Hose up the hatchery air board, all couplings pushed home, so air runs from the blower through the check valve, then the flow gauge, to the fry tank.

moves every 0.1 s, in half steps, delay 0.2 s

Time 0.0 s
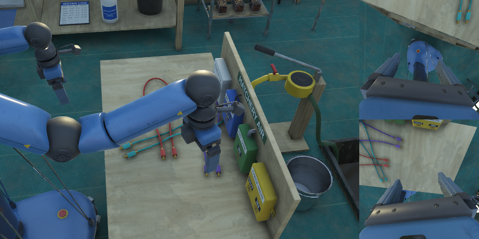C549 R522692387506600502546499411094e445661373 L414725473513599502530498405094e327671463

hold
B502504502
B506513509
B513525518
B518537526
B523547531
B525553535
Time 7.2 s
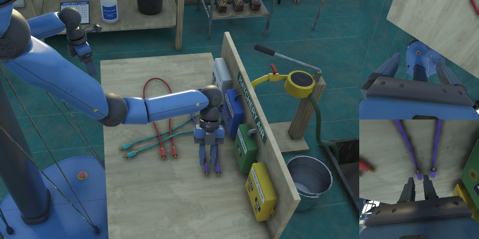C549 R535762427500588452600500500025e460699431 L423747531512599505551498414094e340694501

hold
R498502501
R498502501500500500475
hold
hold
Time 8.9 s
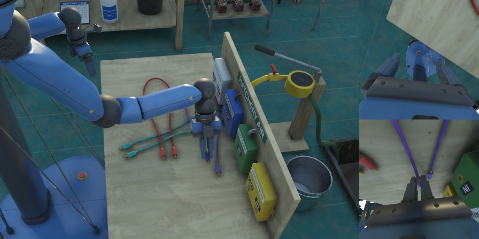C549 R535756435513588453598496520013e455702432 L423747531512599505551498414094e340694501

R502500597504436491500
R501498597506436491500
R498496598508436494500
R498498600508436494500
R497498602510438494500
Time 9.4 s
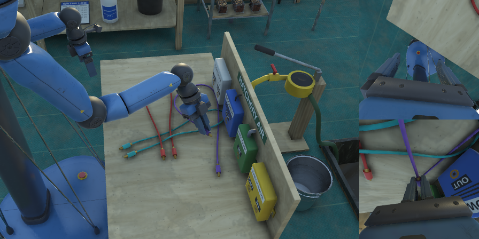C549 R536755462542587474569488571013e444707434 L423747531512599505551498414094e340694501

R495498602509438496500
R494496599509436498500
R492496597511440499500
R494498589511444499500
R501500572508456500500
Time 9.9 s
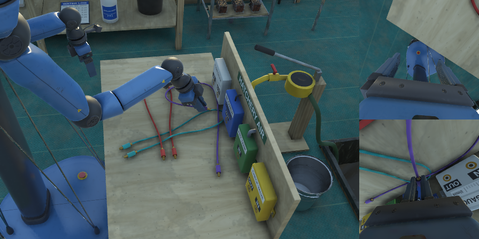C549 R534754489551586510516480597013e440708436 L423747531512599505551498414094e340694501

R510500552506468501500
R521502532504480501500
R525504516
R517502506500498500500
hold
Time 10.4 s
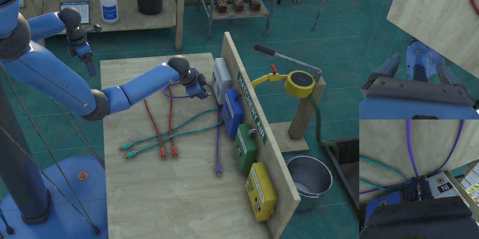C549 R537755505545584530485474595013e445705440 L423747531512599505551498414094e340694501

hold
hold
hold
hold
R507502496
R514504493500500502500
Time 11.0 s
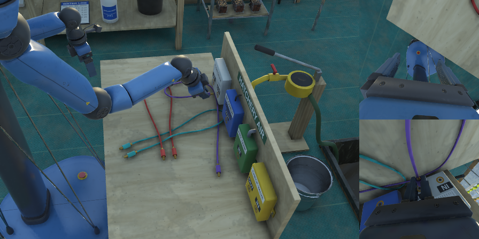C549 R538755505545584530485474595013e447703441 L423747531512599505551498414094e340694501

R516502496
R515500500
R514498501
R516498502
R524498504500500498500
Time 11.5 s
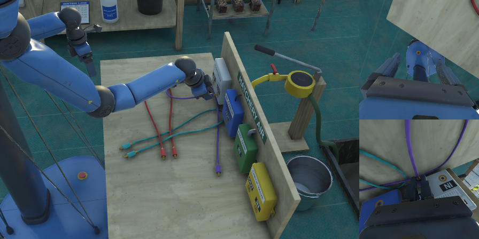C549 R541756504544585530485474595013e450702441 L423747531512599505551498414094e340694501

R532496504501500496500
R538494505502502492500
R544492507502504490500
R542492506
R538492505
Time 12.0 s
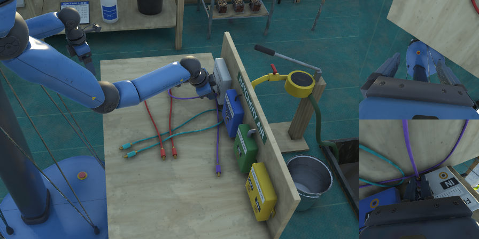C549 R545756505544585530485474595013e454699443 L422747531513599505551497414094e340694501

hold
hold
R522496503501502494500
R506498500500500498500
R500498500
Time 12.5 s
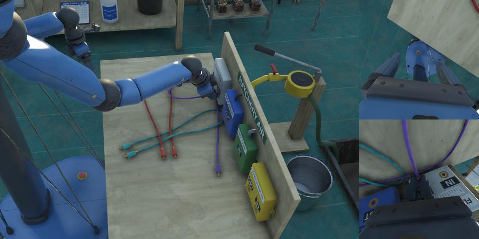C549 R546755505544585529485475596014e455698444 L422747531513599505551497414094e340694501

R496498499
R496498499
hold
hold
hold
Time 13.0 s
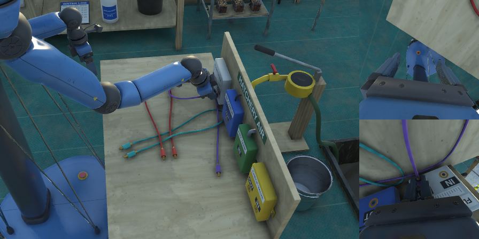C549 R546755505544585530484475595014e454700443 L423748531512599505551498414094e341694501

hold
R498498500
R500498498500500502511
hold
hold
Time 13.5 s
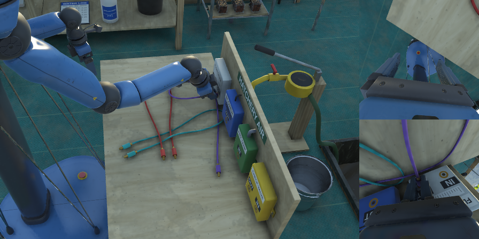C549 R546755505544585530484475595013e454699443 L423747531512599505551498414094e340694501

hold
R498498500
R493488496
R483474487500502500500
R467458467498514500500
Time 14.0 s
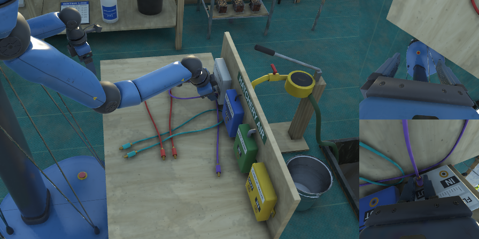C549 R546755505544585530485475595024e454699443 L423748531512599505551498414094e340694501

R450456446496530501500
R440476425494548500500
R438502410491564502500
R436516408491572504500
R434516407490574506500
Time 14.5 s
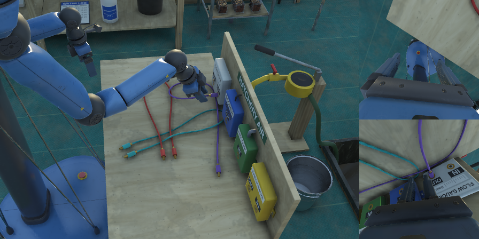C549 R534747491549586514512478597024e443706437 L423747531512599505551498414094e340694501

R433516407490574508500
R431516406490572508500
R428518408492572508500
R428516408494574509500
R431514413495570511500
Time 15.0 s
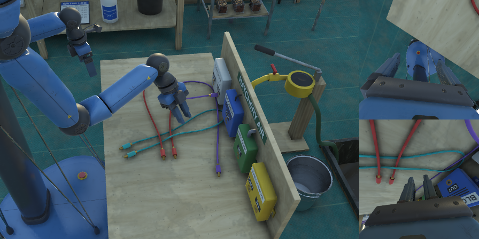C549 R517751468542588478566487574024e432711431 L423748531512599505551498414094e340694501

R435514422495564511500
R450512442496548507500
R467508465499530504500
R485502484500516502500
R495500495
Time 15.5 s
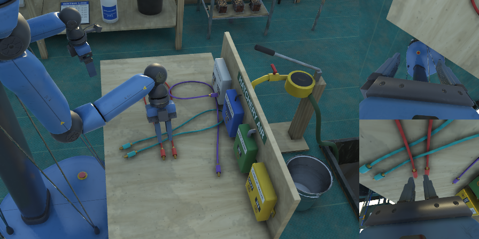C549 R499755446514589457597495522024e427713426 L423747531512599505551498414094e340694501

hold
hold
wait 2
R501514496500500502500
R500528490499502504500
R501542488497502505500
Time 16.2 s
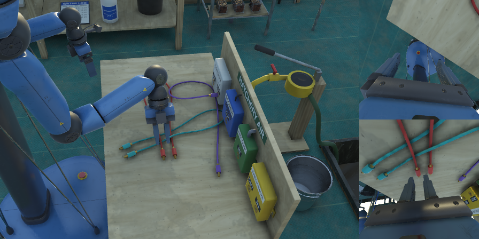C549 R498755445511589456598496517024e427713425 L423747531512599505551498414094e340694501

R501548488497502505500
R502538492
R500520498
R500508500
hold
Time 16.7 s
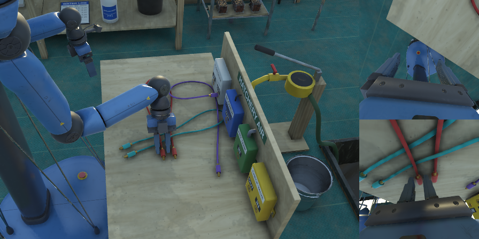C549 R498765442507589454599500516024e427713425 L423747531512599505551498414094e340694501

hold
R500502500500500500475
hold
hold
hold
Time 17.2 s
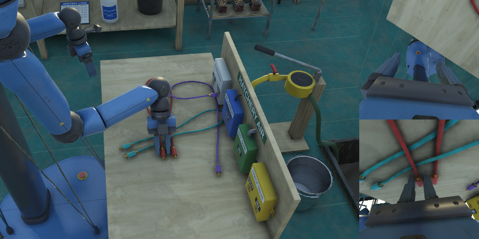C549 R498766442507589454599500516024e427713425 L423748531513599505551498414094e340694501

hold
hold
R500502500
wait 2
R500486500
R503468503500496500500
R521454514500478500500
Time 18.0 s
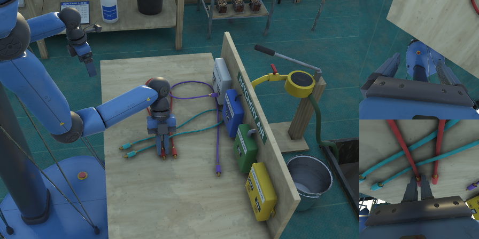C549 R498766442507589454599500516013e427713425 L423747531513599505551498414094e340694501

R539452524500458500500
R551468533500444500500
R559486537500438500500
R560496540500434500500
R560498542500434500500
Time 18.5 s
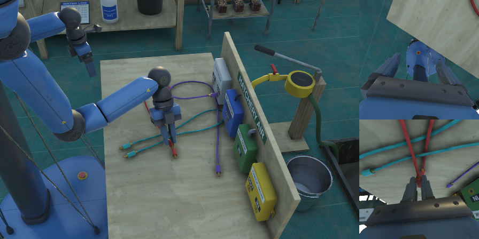C549 R506756447520589458590500543015e429712427 L423747531512599505551498414094e340694501

R558498541500434500500
R558496541500434500500
R557496543500434498500
R555496545500434498500
R553498542500436500500
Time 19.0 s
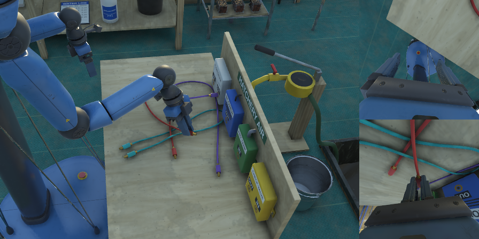C549 R522755459540589477548501588013e432711428 L423747531512599505551498414094e340694501

R552498540502440500500
R548498532502452500500
R543500525500464500500
R537502516500480500500
R531504510500492500500
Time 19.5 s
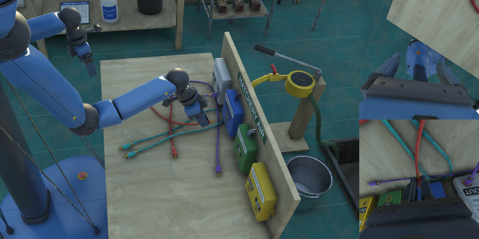C549 R537755470546589503494500600013e440709430 L423747531512599505551498414094e340694501

R517502504
hold
R500498500500500498500
hold
hold
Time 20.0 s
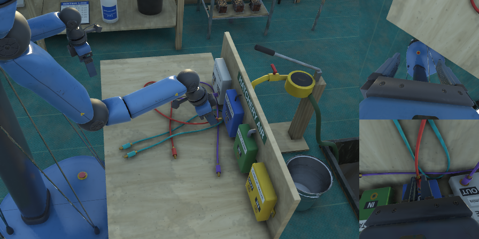C549 R543756472545589507484500599013e446706432 L423748531512599505551498414094e340694501

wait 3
R500500500
hold
hold
R488498499
R477500494
R468506471499500504500
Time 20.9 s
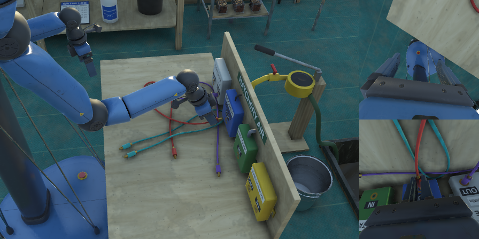C549 R543756472546589507484500599013e445707432 L423747531512599505551498414094e340694501

R466510448498500508500
R475512428498498510500
R485518420497498512500
R492528434498500510500
R494536457499502506500
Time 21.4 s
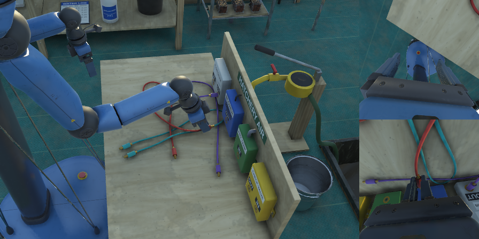C549 R536757462542591507484500599013e439710426 L423747531513599505551498414094e340694501

R497532479
R499522496
R500512500
hold
R500502500
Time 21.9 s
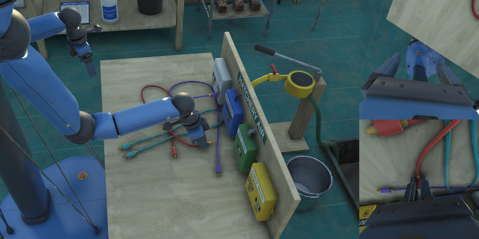C549 R535765452537593506484500599013e437711423 L423747531512599505551498414094e340694501

hold
R500502500500498502524
hold
R500502500500500500500
hold
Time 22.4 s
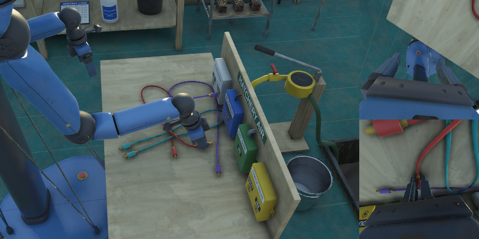C549 R535765452537593506484500599013e437711423 L423748531512599505551498414094e340694501

hold
hold
R500496500
R498490500
R494480499
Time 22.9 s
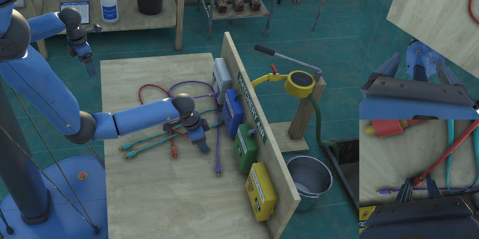C549 R535766452537593506484500599037e437711423 L423747531512599505551498414094e340694501

R492464498
R490454500
R490460500
R492474498
R498486500
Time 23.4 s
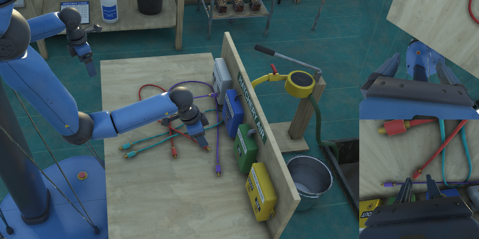C549 R533757452537593506484500599037e436711423 L423747531512599505551498414094e340694501

R500496500
hold
hold
hold
R500500500500506500487
R502500500500512498500
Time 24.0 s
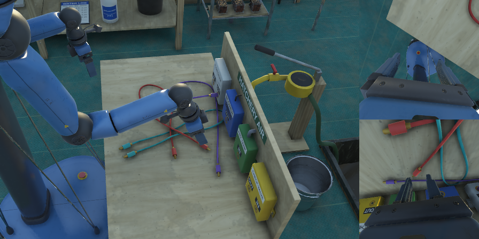C549 R532755451537593506484500599037e436711423 L423747531512599505551498414094e340694501

R504502501501520496500
R504506501501528494500
R502506499500534494500
R502506499500536494500
R504504501500536494500
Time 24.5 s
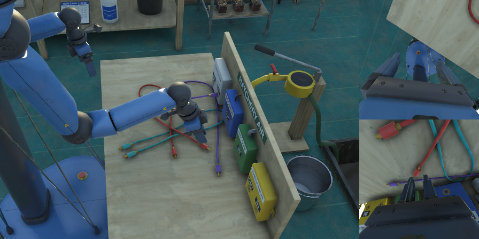C549 R533756451540592499502500600024e435711423 L423747531512599505551498414094e340694501

R504504499500536494500
R502506499497534495500
R502506499497534495500
R502506500498536493500
R500510498498534493500
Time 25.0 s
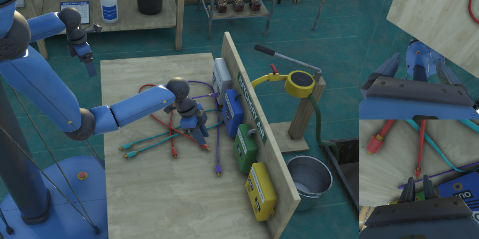C549 R534757451542589484535500594024e437711426 L423747531512599505551498414094e340694501

R500526498499524498500
R500538500500514500500
R500534500500506500500
R500522500
R500510500
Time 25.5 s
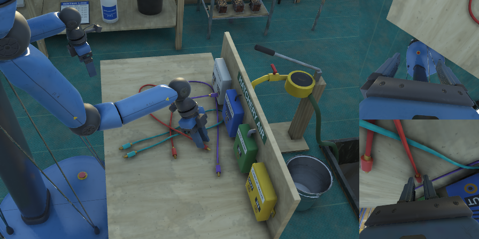C549 R534764451540587473556500583024e440709429 L423748531512599505551498414094e340694501

hold
R500500500500500500475
hold
hold
hold
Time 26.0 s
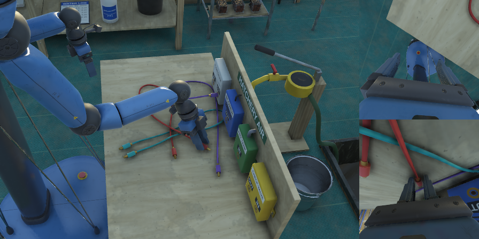C549 R534766451540587473556500583024e440709430 L423747531512599505551498414094e340694501

hold
hold
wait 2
R500488500
R500472502500496500500
R502454515500482500500
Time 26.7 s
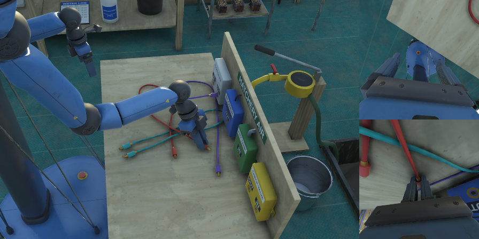C549 R534766451540587473556500583014e440709430 L423748531512599505551498414094e340694501

R507448531500468500500
R509464546500454500500
R511484554500444500500
R513494557500440500500
R513494555500442500500
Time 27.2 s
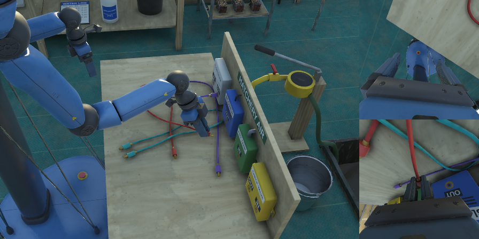C549 R535756457545587483536500593014e439709429 L423747531512599505551498414094e340694501

R517496548502452500500
R523500539502462500500
R527502525500478500500
R526502513500492500500
R516502504
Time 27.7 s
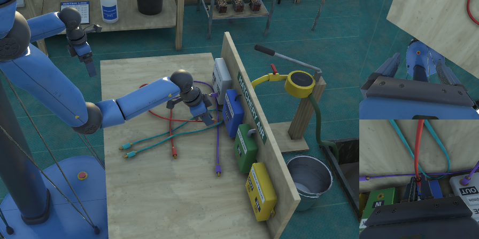C549 R540755471548588506488500599014e441709430 L423747531512599505551498414094e340694501

hold
hold
hold
hold
hold
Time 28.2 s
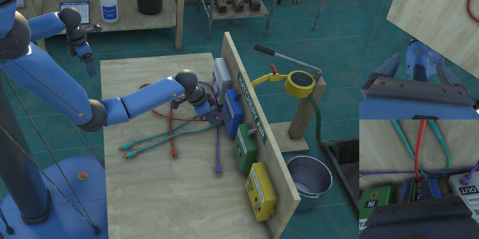C549 R544755472548588508484500599014e445707431 L423747531512599505551498414094e340694501

R507502496501498494500
R513502491503498488500
R514500493
R513498499
R516498502
R518500502499500498500
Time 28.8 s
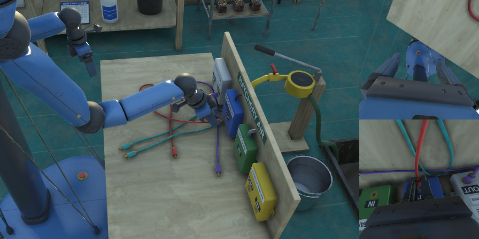C549 R546756471552585509484499599014e443708430 L423747531512599505551498414094e340694501

R524498504
R530496505501500496500
R538496505502500492500
R544494507
R544494507502500492500
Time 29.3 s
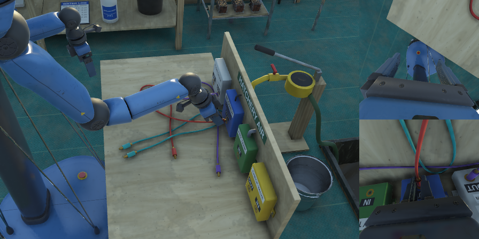C549 R550756472552585509484500599013e448706432 L422747531513599505551497414094e340694501

hold
hold
hold
hold
R534494504502500490500
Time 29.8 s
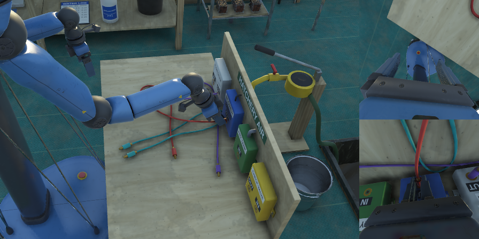C549 R551756472552585509484500599014e449705433 L422747531513599505551497414094e340694501

R532494504
R520496503501500494500
R508498502500500500500
R500498500
R496498499
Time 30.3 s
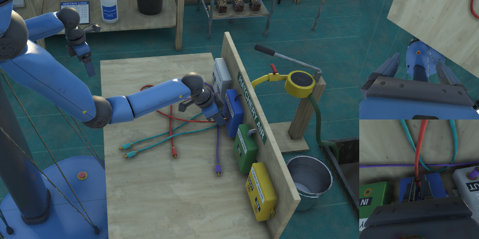C549 R551756472552585508484500599013e449705433 L422747531513599505551497414094e340694501

R494498499
hold
hold
R498498500
R500498500500500500511
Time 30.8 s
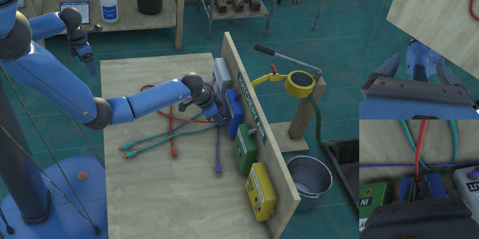C549 R551756472552585508484500599013e448705432 L423748531512599505551498414094e341694501

R500498500
hold
hold
hold
hold
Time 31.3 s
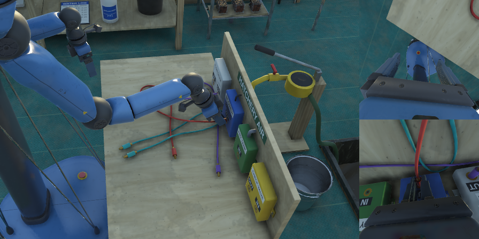C549 R551756472553585509484500599016e448705432 L423748531512599505551498414094e340694501

R498498500
R494488499
R486474497500502500500
R477458484500514500500
R475452469500530502500
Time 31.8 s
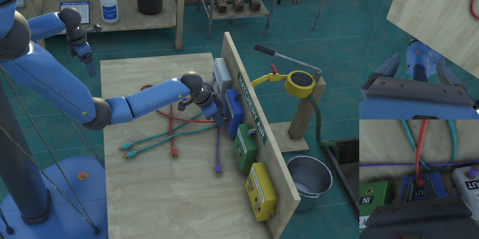C549 R550754472553585508484500599024e448706432 L423748531512599505551498414094e340694501

R484472455500548502500
R498498444500562502500
R503512439500568502500
R504512441500568502500
R502512441502568500500
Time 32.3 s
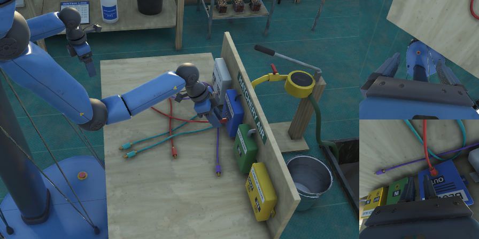C549 R546747461551585487525500597024e446707432 L423747531513599505551498414094e340694501

R500512440502568500500
R496512441500568502500
R498512444500568502500
R497512446502568500500
R497512446502568500500
